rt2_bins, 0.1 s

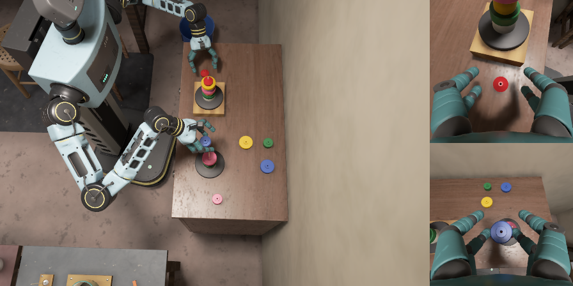R 522 -165 214, 66 12 -74, 19 -98 0, 56, tips 19 -36 131, 19 36 131, -19 25 133, -19 -26 133. L 407 208 65, 26 -55 -80, -90 -43 0, 72, tips 19 44 131, 19 -44 131, -19 -44 131, -19 44 131. Base. Camera 650 -550 1332, -9 32 -94, 97 24 -1

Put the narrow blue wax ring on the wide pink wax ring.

0 130 126 125 128 128 128 127 128 128 128 128 128 128 128 128 128 128 128 128 128 128 128 128 128 128 91 128 128 128 128 128 128 128 128 128 128 128 128 128 128 128
